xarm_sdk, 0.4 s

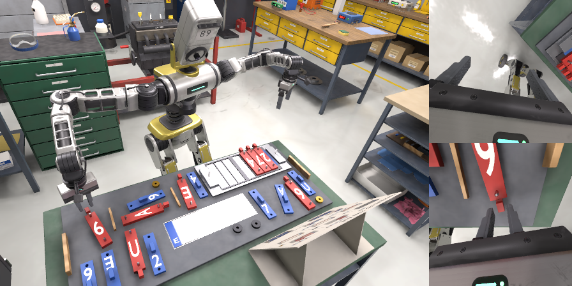R 221 -596 59, 0 0 -100, -4 -100 0, 25. L 319 399 184, 0 0 -100, 24 -97 0, 110. Base. Camera 930 -695 860, -54 55 -63, 67 74 7
right.set_servo_cartesian([221.0, -596.1, 59.2, -179.8, -0.2, -2.2])
right.set_gripper_position(191)
left.set_servo_cartesian([319.1, 398.9, 184.3, 179.9, 0.1, 14.1])
left.set_gripper_position(850)
base.move(0.0, 0.0, 0.0)

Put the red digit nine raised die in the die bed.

right.set_servo_cartesian([221.0, -596.0, 34.0, -180.1, 0.0, -1.4])
